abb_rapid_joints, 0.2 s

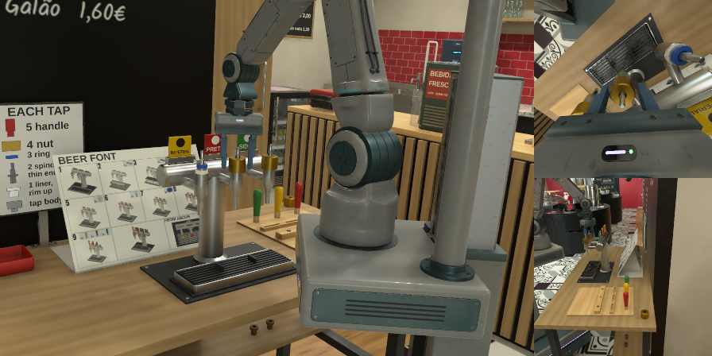R joints 49 10 4 127 -1 43 -144, 318 -261 289, -1 1 -100, 99 16 0, 52. Torso joints 568. Base. Camera 227 1036 581, 1 -97 -24, -100 -3 6
MoveAbsJ [49.1,10.4,4.1,127.3,-1.0,42.9,-143.8], vmax, fine, tool0;
g_MoveTo 51.5;
Set_torso [568.0];
Set_base [0.0,0.0,0.0];

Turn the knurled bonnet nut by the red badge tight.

MoveAbsJ [50.5,10.3,5.6,127.4,-1.3,42.7,-155.3], vmax, fine, tool0;
